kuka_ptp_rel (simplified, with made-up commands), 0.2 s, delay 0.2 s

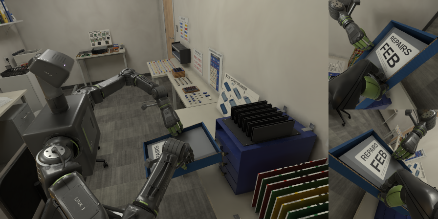R joints 74 57 -71 114 93 -58 -42, 462 -149 228, 31 -1 -95, 3 100 0, 0, tips 15 39 124, 21 50 126, 4 51 125, -12 51 122, -28 49 109. L joints 94 45 -96 109 97 -46 -38, 471 73 226, 32 -1 -95, 5 100 0, 0, tips 16 -37 123, 21 -49 124, 6 -49 123, -12 -49 122, -27 -49 110. Torso joints 446. Base. Camera 343 -702 834, 10 86 -50, 98 -17 -10

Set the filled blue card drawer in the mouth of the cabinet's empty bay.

R: PTP_REL {A1 -0.71, A2 0.21, A3 -0.35, A4 -0.28, A5 0.07, A6 1.02, A7 -1.06}
R: SET_index({index_x 0.1, index_y 0.9, index_z 1.0})
R: SET_ring({ring_x -0.5, ring_y -0.3, ring_z -1.2})
L: PTP_REL {A1 -1.60, A2 -0.20, A3 0.94, A4 -0.22, A5 -1.29, A6 -0.18, A7 0.16}
SET_torso({t1 6.3})
